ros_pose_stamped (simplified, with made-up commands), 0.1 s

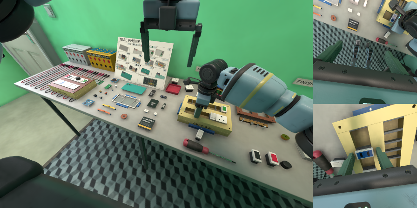R 608 -78 63, 1 0 -100, 99 -15 1, 55. L 514 71 333, 0 0 -100, 0 -100 0, 110. Base. Head 15 44. Camera 206 21 458, 70 19 -69, 26 -97 0
right_pose: {position: {x: 0.6082, y: -0.0778, z: 0.0626}, orientation: {x: 0.759, y: 0.652, z: 0.002, w: 0.003}}
right_gripper: {position: 0.0552}
left_pose: {position: {x: 0.5139, y: 0.0710, z: 0.3326}, orientation: {x: 1.000, y: 0.000, z: 0.000, w: 0.000}}
left_gripper: {position: 0.1100}
base: {forward: 0.0000, left: 0.0000, turn_left: 0.000}
head: {pan: 0.262, tilt: 0.766}

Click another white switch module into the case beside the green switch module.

right_pose: {position: {x: 0.6073, y: -0.0780, z: 0.0666}, orientation: {x: 0.758, y: 0.652, z: 0.000, w: 0.002}}
left_pose: {position: {x: 0.5140, y: 0.0711, z: 0.3322}, orientation: {x: 1.000, y: 0.000, z: 0.000, w: 0.000}}
